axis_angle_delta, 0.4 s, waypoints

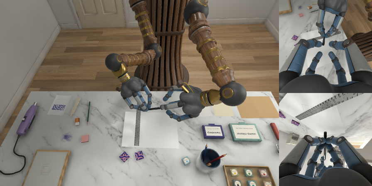R 800 -133 119, 42 52 -74, -40 84 36, 5, tips 0 -13 176, 12 1 177, 1 12 177, -13 -3 176. L 838 -27 200, -27 -69 -67, -80 -23 56, 40, tips 0 30 179, 30 0 179, 0 -30 179, -30 0 179. Camera 1258 -102 852, -60 -7 -80, -5 100 -6

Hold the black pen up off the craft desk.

right position: -0.3 0.6 0.2; rotation: 0.54 -0.49 0.68 2.1; gripper: 0.0; thumb: 0.0 0.9 -0.6; index: -1.7 -0.1 -1.1; middle: 0.0 -1.7 -1.0; ring: 1.5 0.3 -0.9
left position: 0.1 -0.2 0.0; rotation: -0.94 -0.33 -0.11 0.8; gripper: 4.0; thumb: 0.0 0.0 0.0; index: 0.0 0.0 0.0; middle: 0.0 0.0 0.0; ring: -0.1 0.0 0.0
